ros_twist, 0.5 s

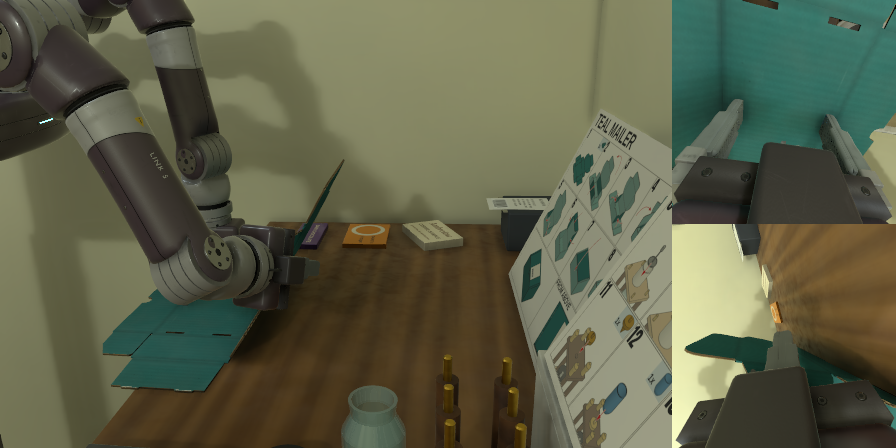R 601 -101 913, 33 87 -36, -8 -35 -93, 0. L 432 10 815, 0 0 -100, -100 -2 0, 94. Base. Camera 768 -846 1225, -16 94 -31, 99 15 -4

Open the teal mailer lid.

right_twist: {linear: {x: 0.080, y: -0.007, z: -0.098}, angular: {x: -0.02, y: 0.04, z: -0.28}}
right_gripper: {position: 0.000}
left_twist: {linear: {x: -0.001, y: 0.000, z: 0.000}, angular: {x: 0.00, y: 0.00, z: 0.00}}
left_gripper: {position: 0.094}
cmd_vel: {linear: {x: 0.000, y: 0.000}, angular: {z: 0.000}}
